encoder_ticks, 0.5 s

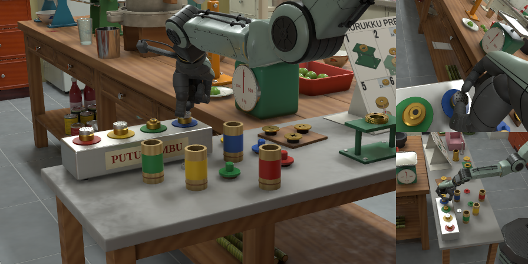R joints 14 37 55 -27 -65 59, 772 -237 92, 10 4 -99, 43 -90 0, 12, tips 22 34 129, 23 76 131, 8 54 76, -13 51 68. Torso joints 735. Camera -219 866 520, 62 -72 -30, -76 -65 -2
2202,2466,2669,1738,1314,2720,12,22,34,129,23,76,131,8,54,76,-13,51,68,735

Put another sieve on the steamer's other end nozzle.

2202,2467,2668,1738,1313,2719,15,22,31,129,23,78,131,8,54,77,-13,51,68,735
